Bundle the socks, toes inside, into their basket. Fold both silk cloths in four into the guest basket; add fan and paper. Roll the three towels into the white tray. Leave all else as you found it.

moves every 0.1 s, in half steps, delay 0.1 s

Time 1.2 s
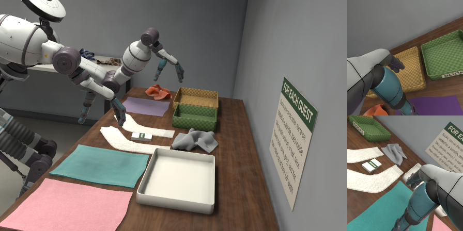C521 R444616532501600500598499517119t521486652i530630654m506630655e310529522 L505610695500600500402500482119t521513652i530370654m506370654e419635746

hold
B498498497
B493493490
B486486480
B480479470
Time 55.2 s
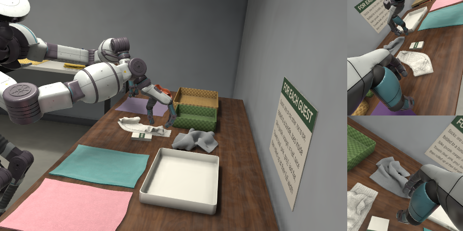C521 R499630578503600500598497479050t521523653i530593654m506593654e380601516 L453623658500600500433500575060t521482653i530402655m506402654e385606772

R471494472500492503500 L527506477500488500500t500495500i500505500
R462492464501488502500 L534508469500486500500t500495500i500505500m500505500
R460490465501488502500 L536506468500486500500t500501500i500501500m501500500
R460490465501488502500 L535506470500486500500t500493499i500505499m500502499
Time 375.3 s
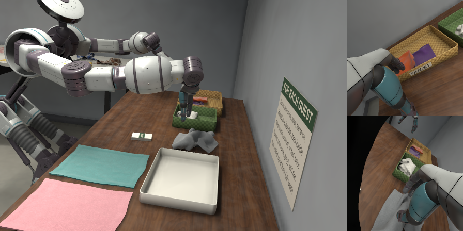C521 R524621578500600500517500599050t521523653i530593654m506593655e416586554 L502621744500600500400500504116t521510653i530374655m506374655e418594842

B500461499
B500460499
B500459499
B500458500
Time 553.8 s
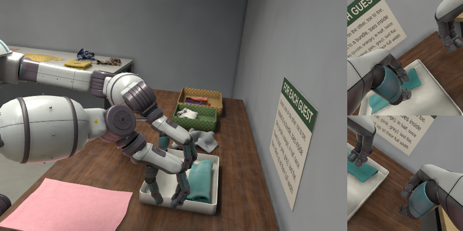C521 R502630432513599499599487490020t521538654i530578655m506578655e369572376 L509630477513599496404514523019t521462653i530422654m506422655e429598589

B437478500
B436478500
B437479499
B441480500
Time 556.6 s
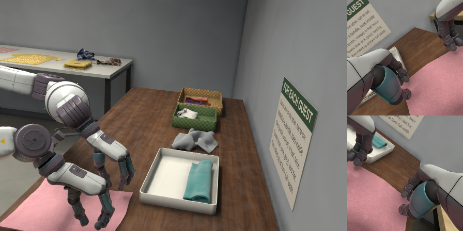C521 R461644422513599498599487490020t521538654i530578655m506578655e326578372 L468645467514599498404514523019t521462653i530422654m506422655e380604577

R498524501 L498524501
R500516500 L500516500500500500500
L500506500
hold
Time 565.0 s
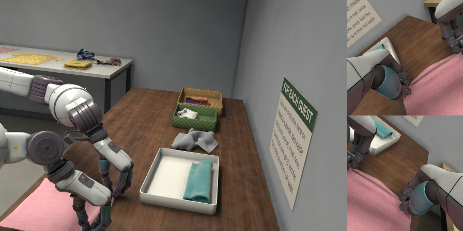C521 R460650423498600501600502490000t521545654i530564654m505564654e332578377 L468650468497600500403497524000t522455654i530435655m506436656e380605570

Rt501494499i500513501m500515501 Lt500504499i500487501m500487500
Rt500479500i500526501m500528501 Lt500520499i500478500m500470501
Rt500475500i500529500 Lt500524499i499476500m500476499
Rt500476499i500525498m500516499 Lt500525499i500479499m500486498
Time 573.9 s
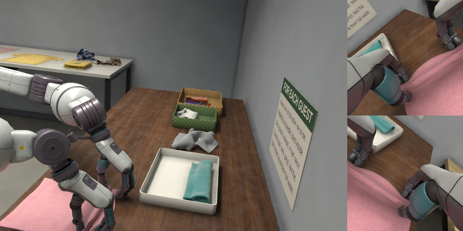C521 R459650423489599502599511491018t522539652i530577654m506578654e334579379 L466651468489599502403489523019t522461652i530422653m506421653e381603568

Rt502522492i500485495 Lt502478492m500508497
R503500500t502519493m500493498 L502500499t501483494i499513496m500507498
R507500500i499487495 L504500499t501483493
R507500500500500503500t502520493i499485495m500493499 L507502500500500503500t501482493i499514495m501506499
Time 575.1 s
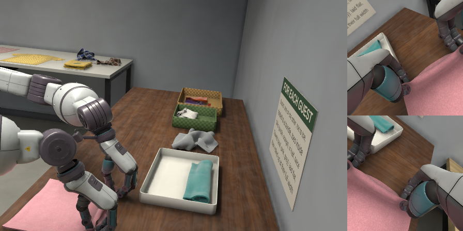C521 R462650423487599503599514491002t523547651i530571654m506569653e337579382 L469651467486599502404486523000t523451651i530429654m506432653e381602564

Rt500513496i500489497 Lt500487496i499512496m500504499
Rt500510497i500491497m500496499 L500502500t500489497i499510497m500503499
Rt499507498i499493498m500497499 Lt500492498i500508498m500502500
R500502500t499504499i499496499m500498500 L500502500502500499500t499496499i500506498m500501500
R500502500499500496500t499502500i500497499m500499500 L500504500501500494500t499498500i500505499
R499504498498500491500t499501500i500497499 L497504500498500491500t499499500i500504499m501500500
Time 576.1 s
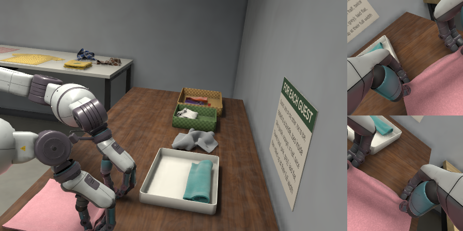C521 R462650423494600501599506490005t522544653i530570655m506570655e334580379 L469651467494600501403494523003t523453652i530429655m506431654e381604568

hold
Lt499501501i500502500
Rt500502499i500498499 Lt499500500
Rt500506498i500496499m500497499 Lt500496499i500505498m500501499
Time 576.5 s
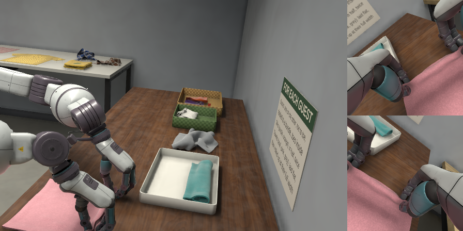C521 R462650423495600501599505490005t522544653i530570654m506569655e334580379 L468651467495600501403494523003t522454653i530429655m506431654e381604568

Rt500511497i500493498m500496499 Lt500491497i500508497m500503499
Rt501513496i500492497m500495498 Lt500489497i500509497m500504499
R500504500
Ri499492497
Lt500489497i499509497
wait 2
Lt500489496m500504498
hold
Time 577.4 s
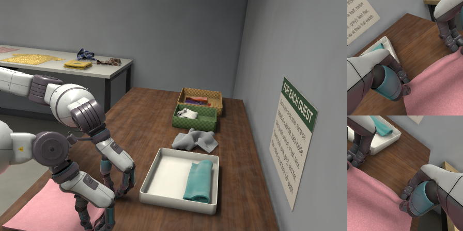C521 R462650423495600501599505490003t522545653i529569654m506568654e334580379 L468651467495600501403494523001t522453653i530430655m506432654e381604568

hold
R500500500499500498500 L500500500499500498500i500510497e500494507
R499494498 L498496501
R497490500499500496500 L497492500499500496500
R498488501e492490493 L497492500
R498488501499500496500e498488497 L497490500499500496500
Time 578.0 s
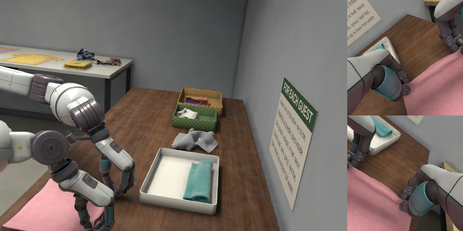C521 R461649423497600500599503490003t522545653i529569654m506568654e333579377 L468650467497600501403497523000t522453653i530431655m506433654e381603570

R498486501 L498488501
R496488501500500497500 L496486501499500496500
R494488502500500497500 L494486499
R494488499499500496500 L494486499500500497500
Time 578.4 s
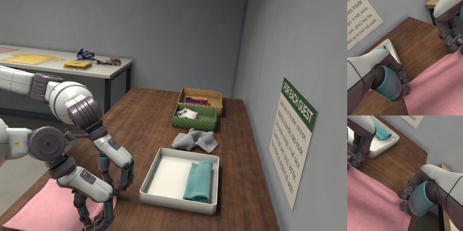C521 R461647423499600500600501490003t522545653i529569654m506568654e331577376 L467647468499600500403499523000t522453653i530432655m506433654e381602571

R496486501 L496486501500500497500
R496488501500500497500 L494488502499500496500
R494486502500500497500 L496486501
R493486500499500496500 L496486501499500498500
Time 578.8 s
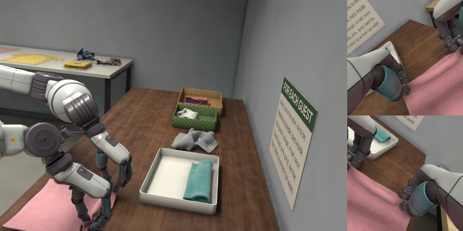C521 R460644423501600500600499490003t522545653i529569654m506568654e330576375 L467645468501600500403501523000t522453653i530432655m506433654e381602573

R494486499 L494488499500500497500
L496494501
hold
L501500502
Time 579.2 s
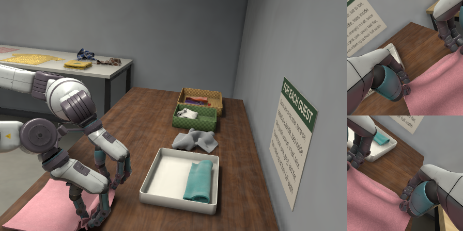C521 R459642423503600499599497490003t522545653i529569654m506568654e329576374 L466642468503600500403503523000t522453653i530431655m506433654e381601574

hold
hold
R498484501500500497500 L500484500499500498500
R498468501499500496500 L500468500498500497500
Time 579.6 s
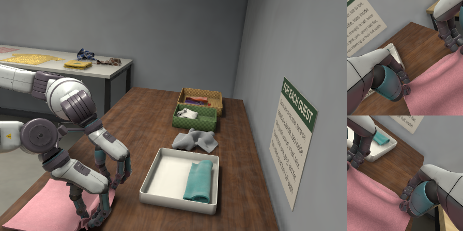C521 R459642423503600499599497490003t522545653i529569654m506568654e329576374 L466642468503600500403503523000t522453653i530431655m506433654e381601574

R496458501499500496500e494480495 L498458501499500496500
R496458501499500496500e495476496 L497460500499502496500
R497460500499500496500 L497460500499502496500
R497460500 L499460498499500496500e504476505
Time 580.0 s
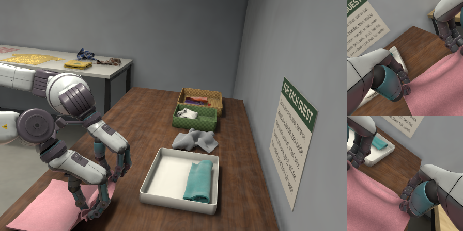C521 R459634423507600499599493490003t522546653i529569654m506568654e327572373 L466634468506600499403506524000t522453652i530431655m506433654e381598575

R497460500500500497500 L499460498
R497460500499500496500 L500460500500500497500
R497460500 L498458501499500496500
R497460502499500496500 L497460500499500496500
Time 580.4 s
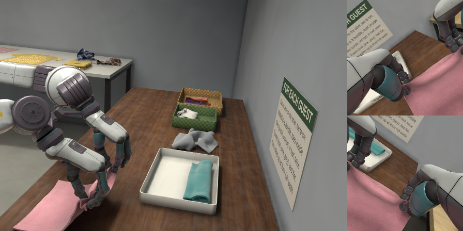C521 R458625423509600498599491490003t522546653i529569654m506568654e325569371 L466626468509600499403509524000t522453652i530431655m506433654e382593576

R498460501499500496500e492482496 L497462500499500496500
R498460501499500496500e493478498 L500460500
R500454500499500496500 L501454502499500496500
R500448500499500496500 L503448500498500494500e501470504
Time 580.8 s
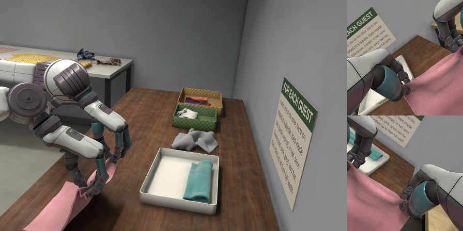C521 R458617424512599498599488490002t522546653i529569654m506568654e324566371 L466618468512599498404512524000t522453652i530431655m506433654e382590576

R500448500499500496500 L500446500500500493500
R503446500498500494500 L502444499500500493500
R503444500498500494500 L502446499
R502444499500500493500e496476501 L503446500499500496500
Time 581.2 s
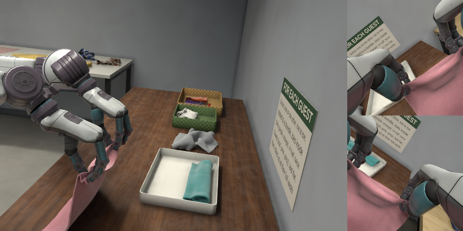C521 R458606423516599497598484491002t522546653i529569654m506568654e323562371 L466607468516599497404517523000t522453652i530431655m506433654e382584576

R502446499500500493500 L502446499500500493500
R502446499 L502444499500500493500
R507450500499500496500 L504448499499500496500
R512452499499500496500 L512454499499500496500e499472496
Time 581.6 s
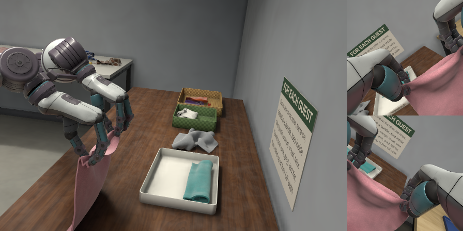C521 R459595423520598497598480491002t522546653i529569654m506568654e322558371 L467595467520598497405520523000t522452652i530431655m506433654e382579575

R516454498499500496500 L516456498
R515454496 L515454496499500496500
R513456497499500496500e506478511 L512454496
R514458502 L514456502499500496500
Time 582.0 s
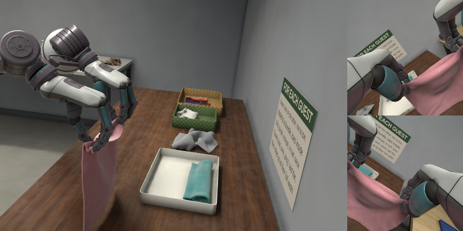C521 R462585423522597496597477491002t522546653i529569654m506568654e324555373 L469586467523597496405523523000t522452652i530431655m506433654e382574573

R519468515 L521468517
R524484532499500498500 L527484532
R532494541 L532494541
R531494544 L531494544499500498500
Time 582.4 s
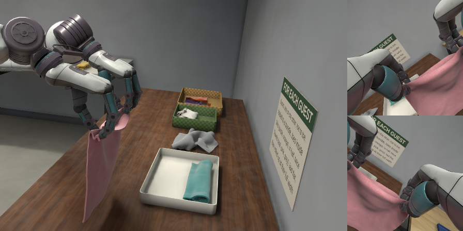C521 R465580425524597496597476491002t522546653i529569654m506568654e327553376 L473581469524597496406524523000t522452652i530431655m506433654e382572573

R530490543 L528492544e498498524
R527490542500500497500 L527490542e497492525
R529490541e528486537 L527490542500500497500
R529494541 L529494541
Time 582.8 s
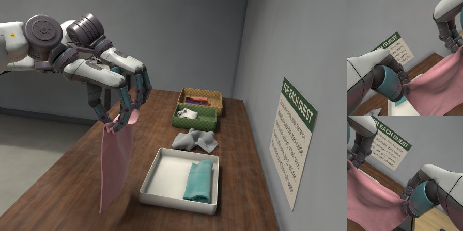C521 R472578435525597496596475491002t522546653i529569654m506568654e335551385 L480579479524597496406525523000t522452652i530431655m506433654e382571579

R529490541 L530492540
R527496542499500498500 L529494541
R527496542 L527496542
R528498539 L526500541
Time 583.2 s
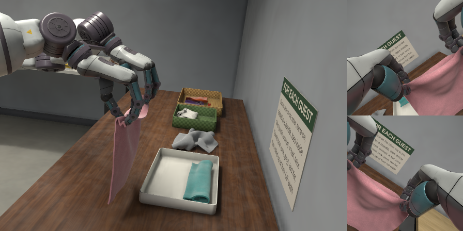C521 R478577444525597496596475491002t522546653i529569654m506568654e341550393 L486578488525597496406525523000t522452652i530431655m506433654e381571582

R526500541 L526500538499500498500
R525502539 L526502538
R526502538e522494539 L526502541
R526502538 L526502541
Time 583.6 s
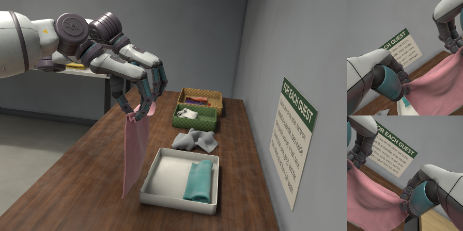C521 R483577451525597496596475491002t522546653i529569654m506568654e345550399 L491578495526597495406526523000t522452652i530431655m506433654e381572584

R526500541 L525500539
R525502539 L526502541e497496515
R526502541 L526502538
R525502539 L526500541
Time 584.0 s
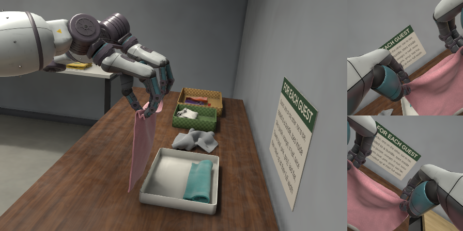C521 R489577459525597496596475491002t522546653i529569654m506568654e351550410 L497578504526597495406526523000t522452652i530431655m506433654e380572588

R526500541 L525500539
R525500539e522496549 L526500541
R526500541e516496548 L525502539
R524500535 L524502537
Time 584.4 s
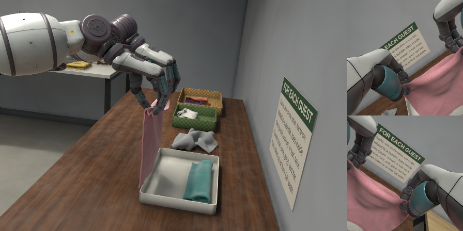C521 R494578468525597496596475491002t522546653i529569654m506568654e355550420 L502578512525597495406526523000t522452652i530431655m506433654e380572589

R515502523 L515500523
L507500510
hold
hold
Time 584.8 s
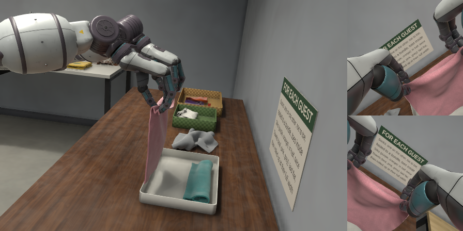C521 R497578472525597495596475491002t522546653i529569654m506568654e357551424 L505579516525597495406526523000t522452652i530431655m506433654e380572589

hold
hold
R500500503
R500500503
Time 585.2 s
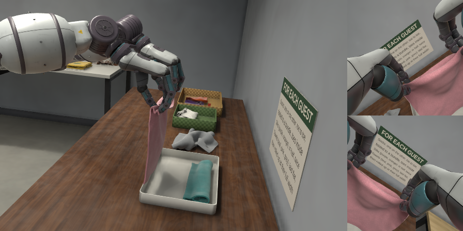C521 R497578472525597495596474491002t522546653i529569654m506568654e357551424 L505578516526597495406526523000t522452652i530431655m506433654e380572589

R501498502 L500500500
hold
R500500500
hold
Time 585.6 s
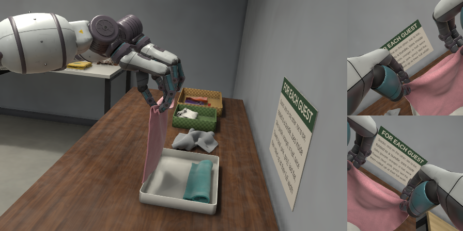C521 R497578472525597495596474491002t522546653i529569654m506568654e357550424 L505578516526597495406526523000t522452652i530431655m506433654e380572589

hold
hold
hold
hold
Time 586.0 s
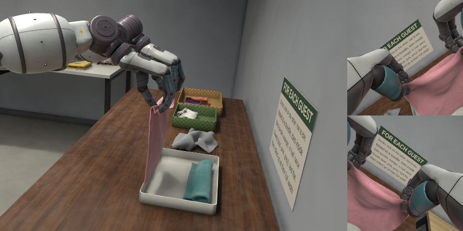C521 R497578472525597495596474491002t522546653i529569654m506568654e357551424 L505579516526597495406526523000t522452652i530431655m506433654e380572589

hold
R509502498500500497500 L509502498
R518504497499500496500 L518506497500500497500
R525508496499500496500 L523508497499500496500
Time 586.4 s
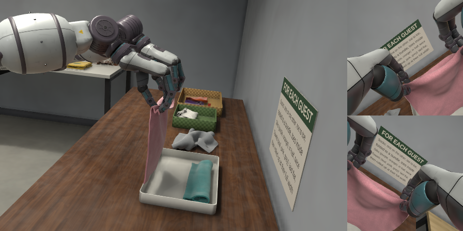C521 R498578472526596496596474491002t522546652i529569654m506568654e357551424 L505579516526597495406526523000t522452652i530431655m506433654e380572589

R525508496499500496500 L523510497501500494500
R523508497499500496500 L523508497500500493500
R520508497498500494500 L521508494
R513516497 L513516497
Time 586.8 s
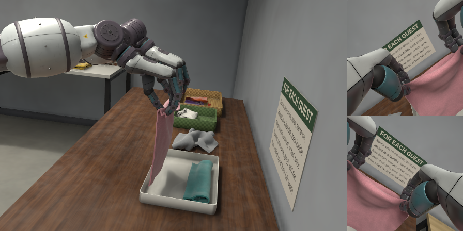C521 R503579471529596495595471491002t522546652i529569654m506568654e359553428 L511580515529595495407530523000t522452652i530431655m506433654e381573585

R503526500 L504524499499500498500
R498532501 L498532501
R497532502e499508488 L497530502e499514516
R497530500e497506490 L497530502e500514513
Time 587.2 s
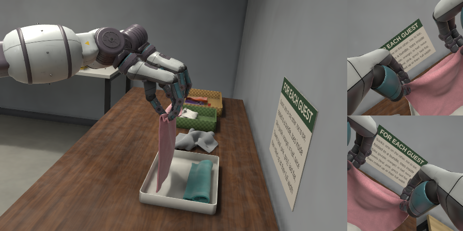C521 R504584471530595494595469491002t522546652i529569654m506568654e359556427 L512585515530595495408531523000t522452652i530431655m506433654e381576586

R494528499e497506487 L494528502e500516513
R481522502 L481522502e495516526
R466510506 L466510506
R455502507 L456502508
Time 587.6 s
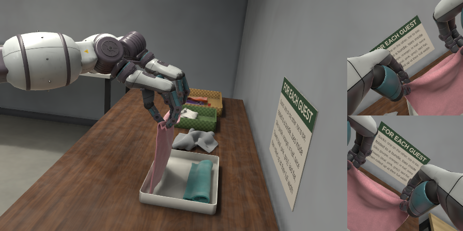C521 R502590471530595494595469491002t522546652i529569654m506568654e358556422 L509591515530595495408531523000t522452652i530431655m506433654e380579592

R453500508 L453500508
R455502507 L455504507
R459504506501500502500e482488466 L458506507
R459506506 L459504506
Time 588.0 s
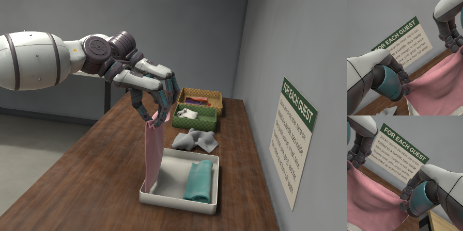C521 R492590473531595494595469491002t522546652i529569654m506568654e354555413 L500591517531595495408531523000t522452652i530431655m506433654e378582601

R458504507 L458504507e488502537
R453508508500500500500 L455508507
R450514508 L452514509500500500500
R450522508500500500500 L452522509
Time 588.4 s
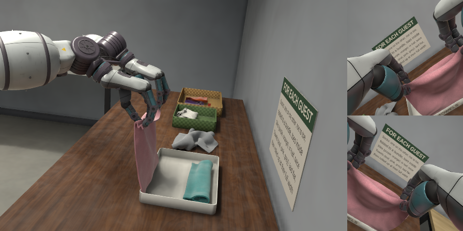C521 R483591474532595494594468491002t522546652i529569654m506568654e350554406 L491592518531595495408532523000t522452652i530431655m506433654e375584609

R453522508500500500500 L453522508499500498500
R453520508500500497500e483498471 L453520508
R452518509e482496473 L450520508e480512540
R450518508e483498475 L450518508502500499500e481508537
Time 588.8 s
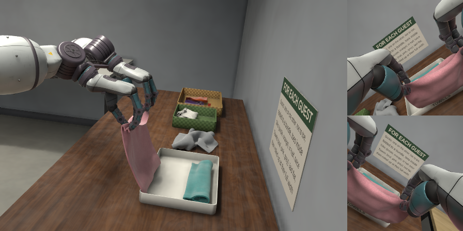C521 R475595476533594494594467491002t522546652i529569654m506568654e347554402 L482596520533594494408533522000t522452652i530431655m506433654e372588616

R453518508500500500500 L455514507500500497500
R471514505 L471514505
hold
hold
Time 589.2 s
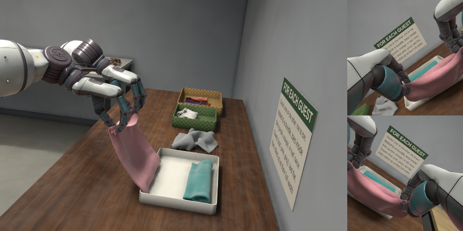C521 R466598477534594494593465491002t522547652i529569654m506568654e344555397 L474599521534594494409535522000t522452652i530431655m506433654e369590622

L502500499
hold
hold
R499498498 L499498498
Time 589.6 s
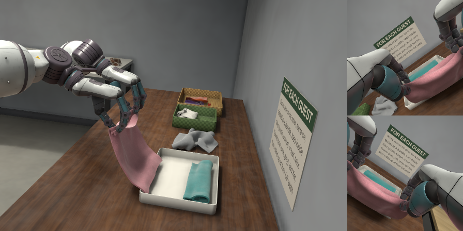C521 R466599477534594494594466491002t522546652i529569654m506567654e345555397 L474599521534594494409534522000t522452652i530431655m506433654e369590622

R499498498
hold
hold
hold
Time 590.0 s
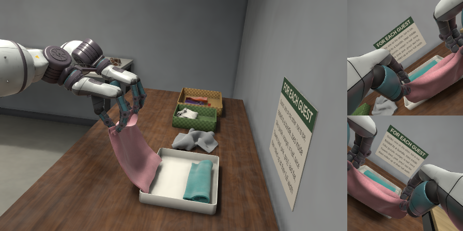C521 R466598477534594494594466491001t523547652i529569654m506567654e344555397 L474599521534594494409534522000t522452652i530431655m506433654e369590622

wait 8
R484514502 L484514502
R468530504 L468528504
R458538507 L458538507
R458536507e489506483 L460534508
